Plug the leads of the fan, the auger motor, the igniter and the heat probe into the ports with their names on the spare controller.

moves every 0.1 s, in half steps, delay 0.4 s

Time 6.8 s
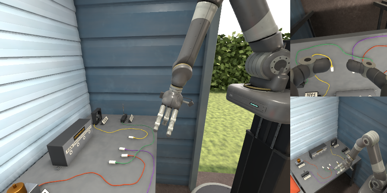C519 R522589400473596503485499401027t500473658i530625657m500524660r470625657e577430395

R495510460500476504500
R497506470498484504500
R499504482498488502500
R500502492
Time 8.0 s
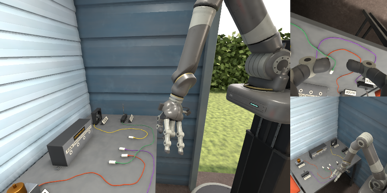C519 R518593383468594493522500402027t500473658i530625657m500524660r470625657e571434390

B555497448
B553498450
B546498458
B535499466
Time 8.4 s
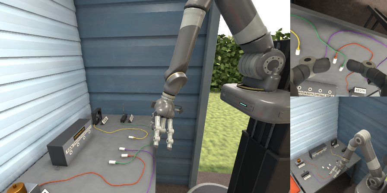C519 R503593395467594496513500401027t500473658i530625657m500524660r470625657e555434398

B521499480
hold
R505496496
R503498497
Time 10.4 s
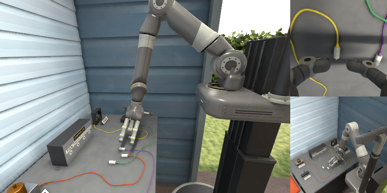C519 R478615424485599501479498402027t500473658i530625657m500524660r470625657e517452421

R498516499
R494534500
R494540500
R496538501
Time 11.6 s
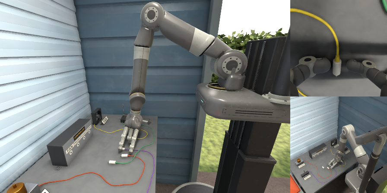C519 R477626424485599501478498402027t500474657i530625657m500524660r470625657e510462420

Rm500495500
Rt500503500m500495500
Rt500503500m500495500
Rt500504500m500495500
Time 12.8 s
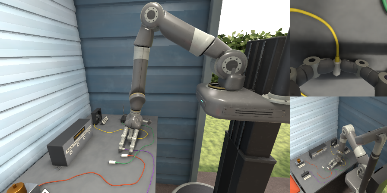C519 R477626424485599501478497402006t500482656i530621660m500511659r470619661e510462420

R478450482498496499500t500517491i500492505r500492505
R460446466498496499500i500492505r500492505
R444454452498496501500i500492505r500492505
R431472437498496501500i500492504m500473482r500492505
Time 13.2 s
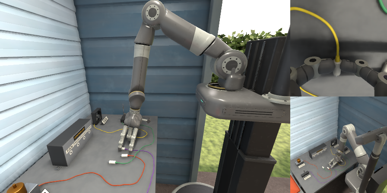C519 R475622423485599500479497402006t500482656i530613666m500512659r470611667e513458420

R425490431498496499500i500492504r500491504
R425500431498496499500i500493504r500493503
R425502431498496501500
R424502429498496501500i500496502r500498501
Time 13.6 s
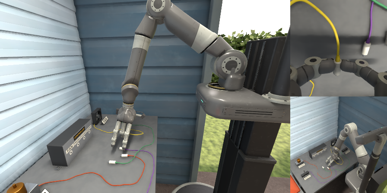C519 R464612413485599498482496402006t500482657i530603672m500512659r470602673e515454418

R422502429498496501500
R423502431498496501500
R422502434499496502500
R419506445499496502500
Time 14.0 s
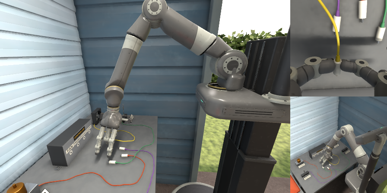C519 R447612397486599497485494401006t500483657i530596675m500512659r470595676e509461411

R419512460498496501500
R435514480
R455512495
R479506500
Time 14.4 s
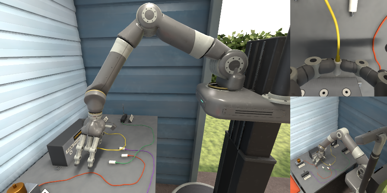C519 R427613382486599495488493401006t500483657i530595676m500512659r470595676e502471405

R494502502
hold
R501498502
hold
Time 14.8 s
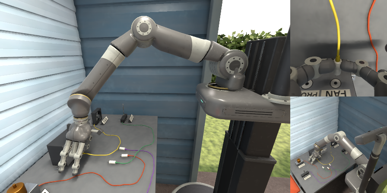C519 R419616380486599494489493401006t500483657i530595676m500512659r470595676e498480403

hold
R490500503501498502500
R480500504501498504500
R480500504501500504500
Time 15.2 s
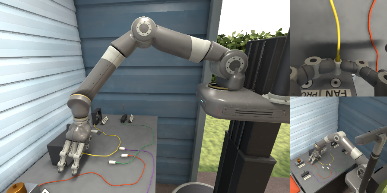C519 R419616380486599494489493401006t500483657i530595676m500512659r470595676e498480404

R484500503
R486500502501500502500
R488500502
R488500502
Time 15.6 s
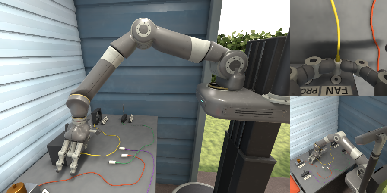C519 R415615381484599495489493401006t500483657i530595676m500512659r470595676e498481403

R488500502
R486498502
R484498503
R482498501
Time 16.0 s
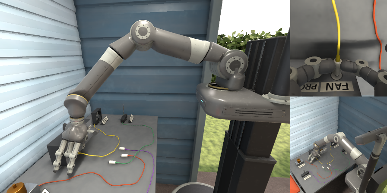C519 R413616381483598495489493401006t500483657i530595676m500512659r470595676e497483403

R480498502
R482498503
R486498502
R492498500
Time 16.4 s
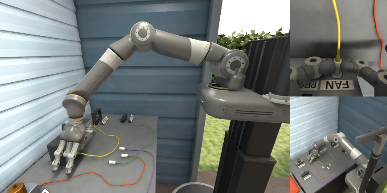C519 R411616381483599495489493401006t500483657i530595676m500512659r470595676e497485403

R498498501
hold
hold
R498498501t500513493m500479487
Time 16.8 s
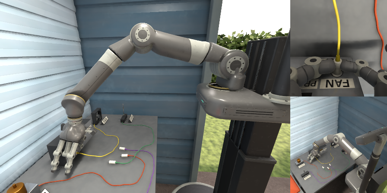C519 R411616381483598495489493401006t500483657i530595676m500512659r470595676e497485403

Rt500504498m500492496
R500498500t500499500m500501500
Rt500498500m500502500
R502500499t500497499m500503499
R504498499t500496499m500503499
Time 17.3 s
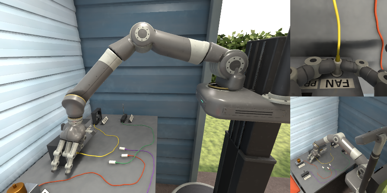C519 R411616381483598495489493401007t500482657i530595676m500512660r470595676e497485403

R508488500t500491500i500514493m500510500r500514493
R515478500t500493501i500517491r500517491
R527466500t500496501i500521488r500517490
R546462499i500518488m500503500r500516489e524440495
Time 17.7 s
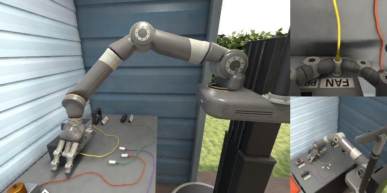C519 R411615381483598495489493401013t500479657i530595676m500515659r470595676e497484403

R567470494502500499500t500501500i500513490r500514490
R586486489i500508493r500511492
R592498487503500497500r500506495
R593504489
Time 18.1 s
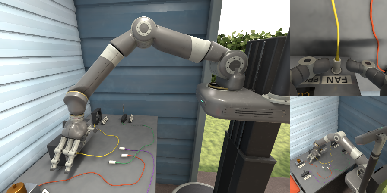C519 R416610381483598495489493401027t500473657i530613666m500524660r470611667e500474403

R592508487503500497500r500501499
R591514489503500497500i500501499r500502498
R582526488r500503497
R570536491
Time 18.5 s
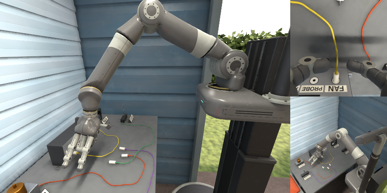C519 R435607379483599497490495401027t500474657i530623658m500524660r470623658e507462399

R553534495502500499500
R532524497
R516512497
R504504501501500498500
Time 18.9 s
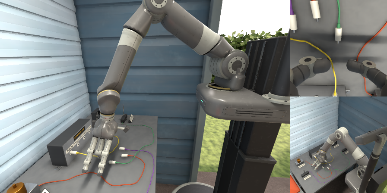C519 R454612376484599498490496401027t500474657i530624657m500524660r470622659e510457392

hold
hold
R498518499
R496536499500498500500
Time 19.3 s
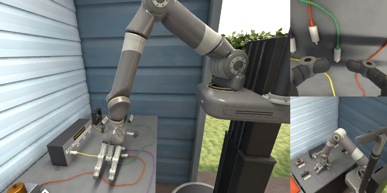C519 R460616376484599499490497401027t500474657i530625657m500524660r470622659e510458388

R494542500
R496538499
R500528500
R500516500498500501500
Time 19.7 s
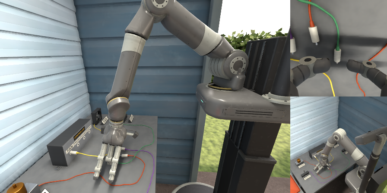C519 R459620376485599499490498401027t500474657i530625657m500524660r470622659e508461388

R500508500
Rt500500501
hold
hold
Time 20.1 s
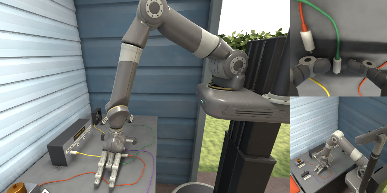C519 R459626375485599499491498400027t500474657i530625657m500524660r470622659e505467387

Rt500504501m500496500
hold
Rm500496501
Rt500503501m500496501
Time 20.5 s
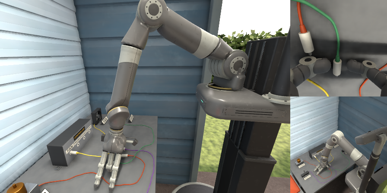C519 R459627376485599499490497401026t500475657i530625657m500524660r470622659e505467387

Rm500495501
Rt500503500m500495500
Rt500503500m500495500
Rt500503500m500495500
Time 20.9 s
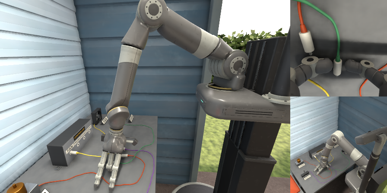C519 R459626376485599499490497401018t500478657i530625657m500520660r470622659e505467387

Rt500498501m500499500
Rt500504498i500497503m500490495r500501499
Rt500511493i500493506m500480487r500497502
Rt500517490i500493506m500474481r500493505
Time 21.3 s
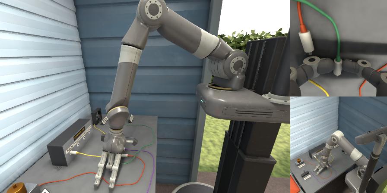C519 R459626375485599498490497401010t500481657i530625657m500515660r470622659e505467387

R500494500t500516491i500492506m500476483r500492506
R497482503496500501500t500517491i500492506m500475483r500494504
R492466507490500501500i500492506r500498502
R488450510485500500500i500492505m500474483
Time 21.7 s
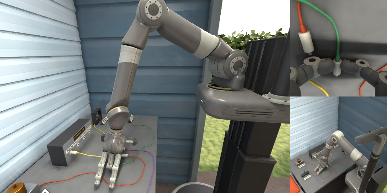C519 R459627375485599498490497401007t500482656i530621660m500512658r470616664e505467387

R480448516482500501500i500492505r500502499
R471458521477500501500i500492505e514496623
R463466524473500502500i500492505e513512628
R455478530471500502500i500492505e513534634
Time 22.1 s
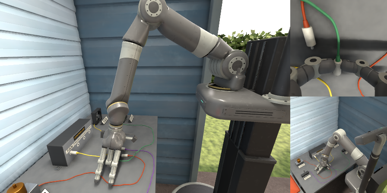C519 R457620376484598492490490401006t500483656i530612666m500512659r470608670e507462398

R448492536469500501500i500492504e512560638
R441502541465500502500i500492504e516582637
R434506543463502503500e522604635
R428508545464502505500e521620617
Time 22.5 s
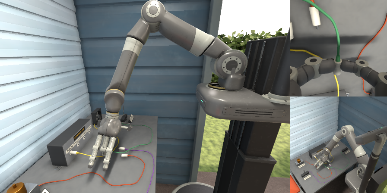C519 R448612382483595472491470405006t500483656i530602673m500512659r470607671e510464424

R419512543466502504500
R422516534474502504500
R441518518484500503500
R464512507
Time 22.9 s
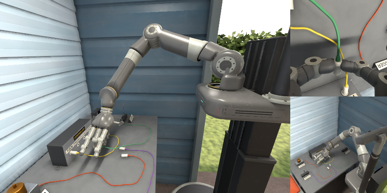C519 R435612390482586452491450414006t500483656i530596676m500512659r470607671e513484451

R484504501
hold
R502502499500502500500
hold
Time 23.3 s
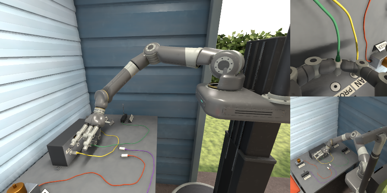C519 R422615394481578441492438422006t500483656i530595676m500512659r470607671e512502455

R500500500
hold
Ri500514492r500506495
Ri500517490
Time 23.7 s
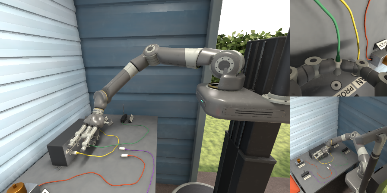C519 R421616395480578441491438422006t500483656i530595676m500512659r470607671e512503455

Ri500517490r500507495
Ri500516489
Ri500513490
Ri500511491r500506495
Ri500508494r500506495
Rr500506495
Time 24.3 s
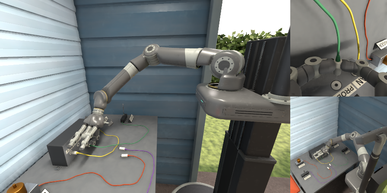C519 R421616394480578441491438422006t500483656i530612667m500512659r470609670e512503455

hold
hold
Rr500506495
Rr500506495
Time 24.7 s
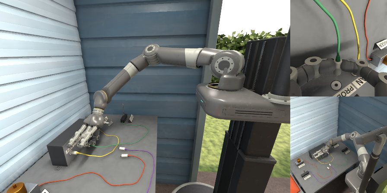C519 R421616394480578441491438422006t500483656i530626656m500512659r470612667e512503455

hold
Rr500506495
Rr500506495
Rr500506495
Rr500506495
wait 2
Rr500506495
Rr500506495
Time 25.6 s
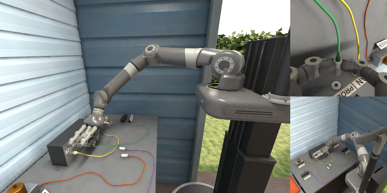C519 R421616394480578441491438422006t500483656i530626656m500512659r470617664e512503455

Rr500506495
Rr500506495
hold
Rr500503497
hold
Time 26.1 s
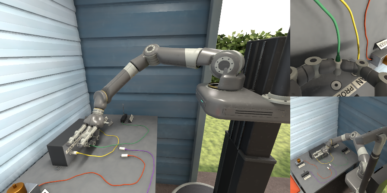C519 R421616394480578441491438422006t500483656i530626656m500512659r470623659e512503455

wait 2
R487496504
R473494508501500502500
R475498506
R482500501
R487500500
R488500502
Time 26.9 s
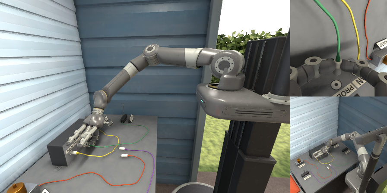C519 R419615395480578441491438422006t500483656i530626656m500512659r470623658e511503454

R488500502
R488498502
R488500502
R484500503
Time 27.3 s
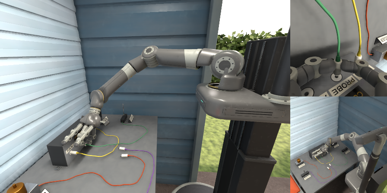C519 R415615396480578441492439422006t500483656i530626656m500512659r470623658e509505452

R482498503
R482498503
R482498503
hold
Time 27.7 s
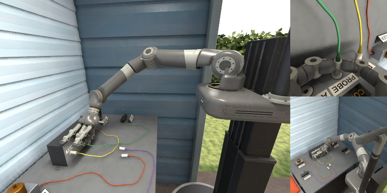C519 R414615396480578441492439422006t500483656i530626656m500512659r470623658e508507451

R494498502
R499498502
R499498502
hold
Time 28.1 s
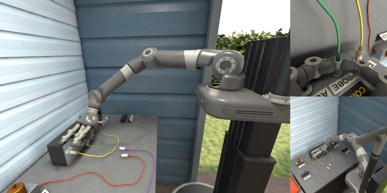C519 R412615396480578441491438422006t500483656i530626656m500512659r470623658e508508450

R498498501
hold
Rt500512493m500479487r500503497
R500498500t500504498m500492497r500501499
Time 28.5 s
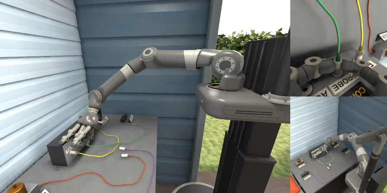C519 R412615396479578441492439422006t500483657i530626656m500512659r470623658e508507451

Rt500499500m500500501r500501500
Rt500498500m500502500
R502500499t500497499m500503499
R504500501t500496500m500504499
R505498503t500491501m500510499
R509490508t500493501i500499501m500509501
R516480512t500496501r500501499
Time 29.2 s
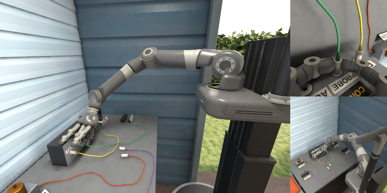C519 R413615396479578441492439422011t500480657i530626656m500515660r470623658e508507451

R534470517504500501500
R555466515512500498500
R573476499522500497500
R585490483528502496500
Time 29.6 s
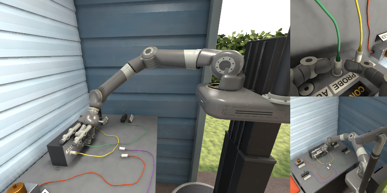C519 R414614397479578441492439422026t500474658i530626656m500523660r470624658e510504453

R588500473532502495500
R588502473534502494500
R588500473536502493500
R587500476534500494500
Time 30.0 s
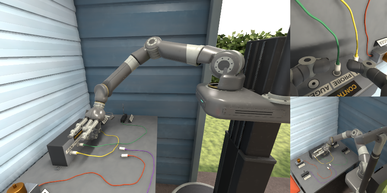C519 R427608399479585451491448415028t500473658i530625657m500524660r470625657e515483453

R580502476530500495500e496430376
R573506478528502496500e499448377
R571512479526502496500e499464377
R573524478520500496500e497480380
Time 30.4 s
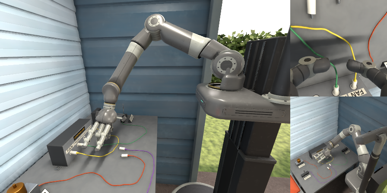C519 R450609393482596477487474404028t500473658i530625657m500524660r470625657e514461430

R567530480516500497500e494494391
R550526487512500498500e495502416
R531518493e497504442
R513508496e500504473
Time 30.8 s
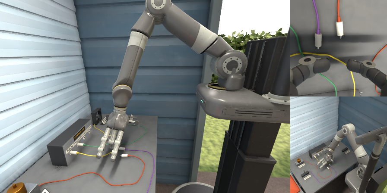C519 R464611389484598492486490402028t500473658i530625657m500524660r470625657e514453405

R504502499502500499500e500502492
hold
hold
hold
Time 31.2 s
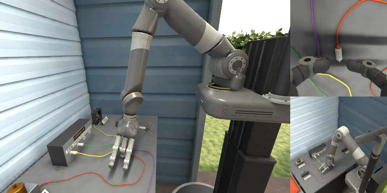C519 R474616387484599499486496401028t500473658i530625657m500524660r470625657e513453392

R499518498
R498534499499500498500
R495540497
R495538497
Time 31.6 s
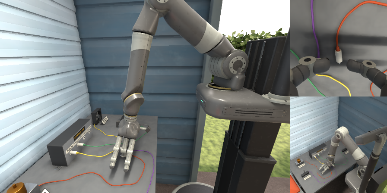C519 R474616387485599499486497401028t500473658i530625657m500524660r470625657e513453392

R499528498
R500516500
R501508502
hold
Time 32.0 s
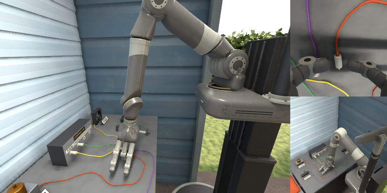C519 R473624386486599499486497401028t500473658i530625657m500524660r470625657e508460390

hold
hold
Rt500505501m500495500
hold
